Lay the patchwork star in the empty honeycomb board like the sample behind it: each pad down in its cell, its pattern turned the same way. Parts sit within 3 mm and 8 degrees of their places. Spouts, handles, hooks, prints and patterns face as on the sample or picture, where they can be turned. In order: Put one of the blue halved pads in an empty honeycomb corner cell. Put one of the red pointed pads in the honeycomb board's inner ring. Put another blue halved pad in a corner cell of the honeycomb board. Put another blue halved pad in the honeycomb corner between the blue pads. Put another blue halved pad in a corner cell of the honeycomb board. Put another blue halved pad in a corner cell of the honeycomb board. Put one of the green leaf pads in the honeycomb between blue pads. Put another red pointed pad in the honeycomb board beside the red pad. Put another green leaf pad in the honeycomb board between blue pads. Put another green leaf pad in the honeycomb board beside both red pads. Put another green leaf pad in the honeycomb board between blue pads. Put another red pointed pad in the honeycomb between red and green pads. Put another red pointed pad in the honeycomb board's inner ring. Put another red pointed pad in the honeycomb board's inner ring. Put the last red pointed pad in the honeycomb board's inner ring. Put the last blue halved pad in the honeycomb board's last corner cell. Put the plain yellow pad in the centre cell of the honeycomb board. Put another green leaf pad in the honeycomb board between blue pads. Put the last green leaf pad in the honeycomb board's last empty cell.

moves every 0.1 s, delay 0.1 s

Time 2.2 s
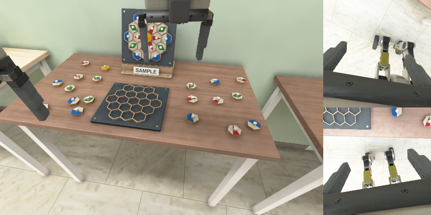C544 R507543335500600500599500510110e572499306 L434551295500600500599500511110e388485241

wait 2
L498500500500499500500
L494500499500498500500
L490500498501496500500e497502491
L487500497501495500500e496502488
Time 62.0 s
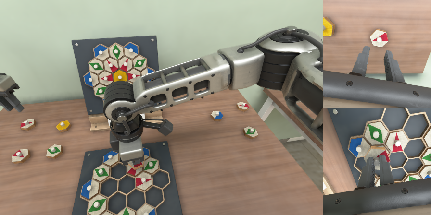C544 R480603303500600499527499404011e552532314 L370598347500600500400500507029e391540277

R470511493501486501500
R483514496501489501500
R493510499500494500500
hold
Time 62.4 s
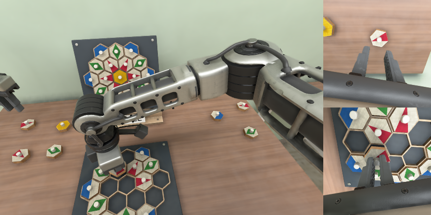C544 R468608300500600500545500411011e538535312 L370598347500600500400500507029e391540277

hold
hold
R500501500 L499509500
R500503500500499500500 L498519500
R500504500 L497527499
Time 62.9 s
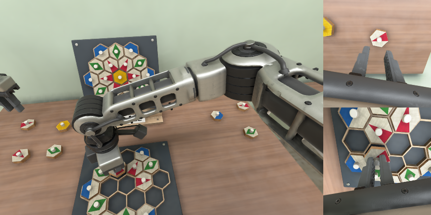C544 R468608300500600500545500411011e537536311 L370600347500600500400500507029e391541278

R500504500 L497529499
R500506500 L498525500
R500507500 L498519500
R500507500 L498515500
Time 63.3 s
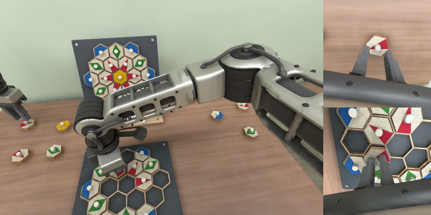C544 R468611300500600500546499411011e537537311 L369611347500600500400500507029e394545280

R500507500 L499512500
R500505500 L500508500
hold
hold
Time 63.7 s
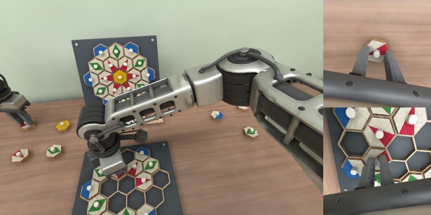C544 R468613300500600500546500411011e537539311 L369617346500600500400500507029e397548281

R500500500500500500518 L500499500500500500471
hold
hold
hold
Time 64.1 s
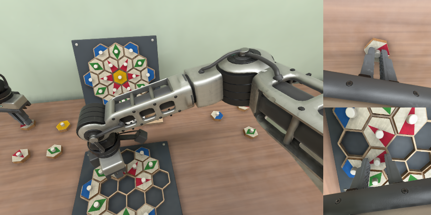C544 R468613300500600500546500411029e536539311 L369617347500600500400500507011e396548281

R500499500 L500498500
R500491500 L500487500
R502484501 L501476499
R513484507 L509472493500504500500
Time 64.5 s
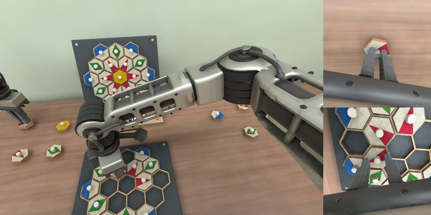C544 R468611300500600500546500411029e537538311 L369613347500600500400500507011e395547280

R524488515 L518474487500507500500
R532493519 L527481481500510500500
R538497522 L536490475500513499500
R542499525 L542497470499514499500
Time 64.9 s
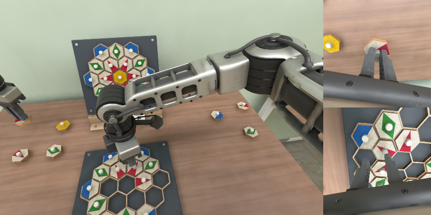C544 R480606307500600500546500411029e547534313 L378603340499600501402499520011e385543269

R544500527 L545500469499515499500
R545501527 L547501469499516499500
R546500527500501500500 L547501469499516499500
R545500527 L547501470500515500500
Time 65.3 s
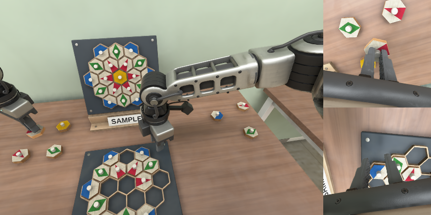C544 R499606319500600500546500411029e566533313 L398603326500600500409500542011e378542258

R544500527 L548501471500515500500
R544500527e532494490 L548501471499515499500
R545500527 L548500472499516499500
R545500527 L549500473499516499500
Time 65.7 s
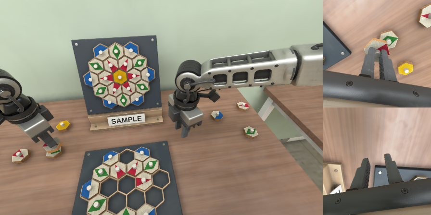C544 R519606331500600500545500411029e583531309 L419602314500600501421499562011e377543254

R545500527 L549501473499515500500
R545500527 L548501473500515500500
R545500526 L548500474500515499500e514507522
R544500526500501500500 L549500474499515499500e518508527
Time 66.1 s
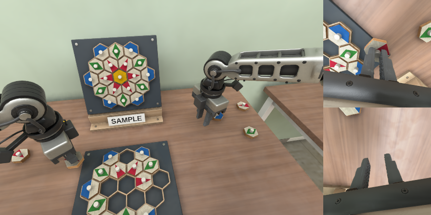C544 R539606344500600500545500411029e594531304 L441603302500600500438500579011e380546260

R544500527 L549500476500515500500e523511531
R545500527 L549500476500516500500
R545500527 L549500476500516500500
R544501527 L549502477499515500500
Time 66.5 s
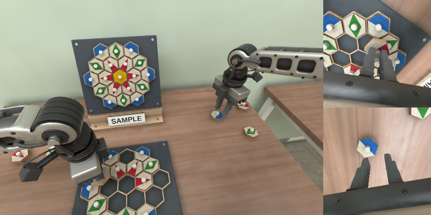C544 R559606356499600499545500410029e600531300 L463602291500600500459500591011e390551273

R544501527 L546504479499515500500
R544500527 L539508482500514499500
R542501525 L526514488500512499500
R535503521 L514514494500508499500
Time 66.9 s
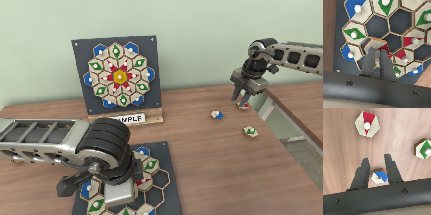C544 R579606368499600499545500410029e599534300 L481605282500600500480500598011e408557287

R526506516501501499500 L505507498500504500500
R517506510 L501501499500501500500
R507503505
hold
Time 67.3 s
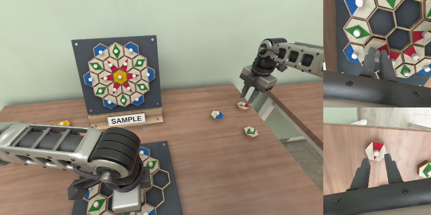C544 R589608374500600500544500410029e594537304 L484608281500600500485500599011e412560288

hold
hold
R500506501 L500503500
R500513501 L500507499
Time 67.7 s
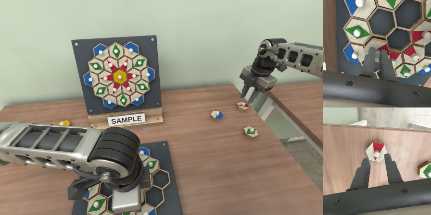C544 R589609374500600500544500410029e593537304 L484608281500600500485500599011e412560288

R499515500 L500508499
R500512499 L500507500
R500511500 L500508500
R500509501 L500508500
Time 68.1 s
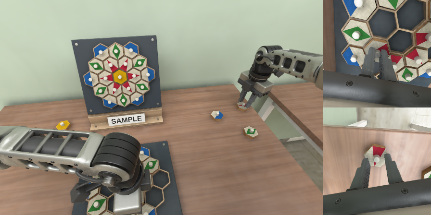C544 R589615374500600500544500410029e592540304 L484612281500600500485500599011e412561287

R500506500
L500501500
R500500500
R500499500500500500471 L500501500500500500518
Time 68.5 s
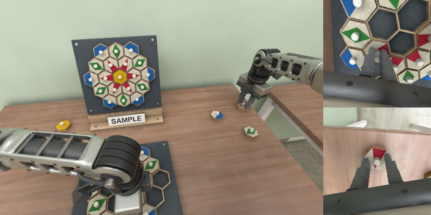C544 R589617374500600500544500410029e590542305 L484613281500600500485500599011e412562286

hold
hold
R500500500
R500498500 L500498500
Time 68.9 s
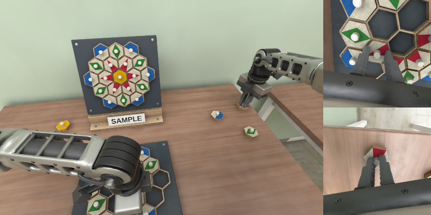C544 R589617374500600500544500410011e591542305 L484613281500600500485500599029e412562286

R500487500 L500491500
R498475499 L497484501
R488470492 L483484505500498500500
R477472485499499500500e518478490 L466487512500495500500
